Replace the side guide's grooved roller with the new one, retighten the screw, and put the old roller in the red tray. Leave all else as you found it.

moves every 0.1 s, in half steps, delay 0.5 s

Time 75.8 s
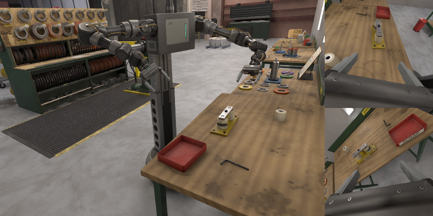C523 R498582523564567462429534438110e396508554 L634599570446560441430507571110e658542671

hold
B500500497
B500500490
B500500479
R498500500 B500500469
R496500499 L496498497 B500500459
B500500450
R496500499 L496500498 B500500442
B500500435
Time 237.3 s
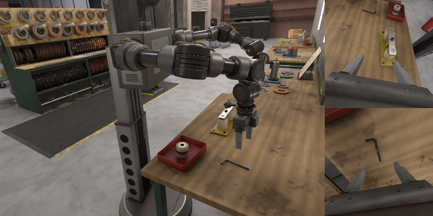C523 R579616422503600496569500572080e524528401 L623601532454571446424500565080e604523607

hold
hold
hold
hold
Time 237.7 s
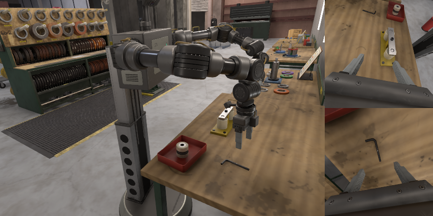C523 R579616422503600496569500572080e524528401 L623601532454571446424500565080e604523607

hold
hold
hold
hold
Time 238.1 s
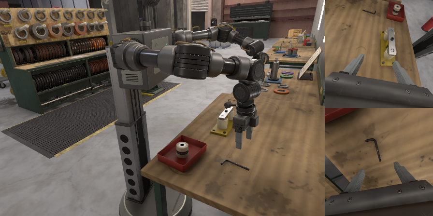C523 R579616422503600496569500572080e524528401 L623601532454571446424500565080e604523607

hold
hold
hold
hold
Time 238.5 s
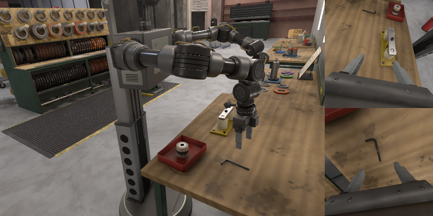C523 R579616422503600496569500572080e524528401 L623601532454571446424500565080e604523607

done
